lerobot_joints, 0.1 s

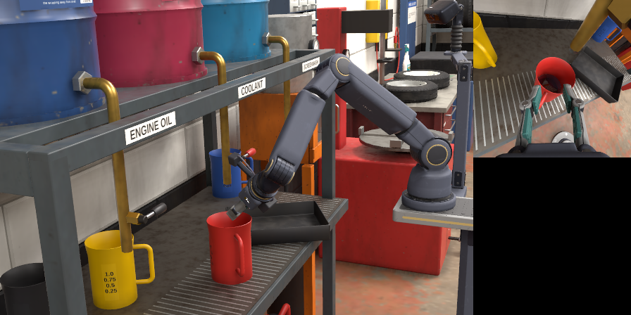R joints -29 45 36 99 -81 81 115, 519 259 218, 65 -45 -61, -34 -89 30, 40. Camera -93 1519 736, 42 -87 -27, -90 -43 -4
{"j1.pos": -29.0, "j2.pos": 45.1, "j3.pos": 35.7, "j4.pos": 98.6, "j5.pos": -81.0, "j6.pos": 80.9, "j7.pos": 115.0, "grip.pos": 42}

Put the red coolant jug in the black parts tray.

{"j1.pos": -31.9, "j2.pos": 50.3, "j3.pos": 33.6, "j4.pos": 93.3, "j5.pos": -78.8, "j6.pos": 82.9, "j7.pos": 127.0, "grip.pos": 42}
